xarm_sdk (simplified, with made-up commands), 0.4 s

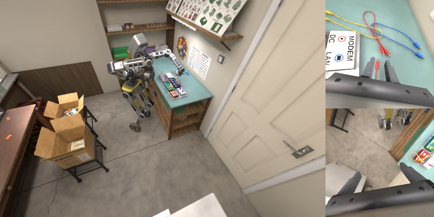R 371 -283 1192, 0 0 -100, 0 100 0, 110. L 434 468 869, -33 59 -74, 87 49 0, 29. Base. Camera 834 -1120 1882, -25 63 -73, 92 39 2
right.set_servo_cartesian([370.7, -282.6, 1192.2, 180.0, 0.0, -180.0])
right.set_gripper_position(850)
left.set_servo_cartesian([434.3, 467.5, 868.9, -179.9, -42.2, 119.2])
left.set_gripper_position(220)
base.move(0.0, 0.0, 0.0)

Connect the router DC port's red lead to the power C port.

right.set_servo_cartesian([370.4, -282.6, 1192.2, 180.0, 0.0, -180.0])
left.set_servo_cartesian([434.4, 467.7, 851.1, -180.0, -41.8, 119.0])
base.move(0.0, -0.1, 0.0)
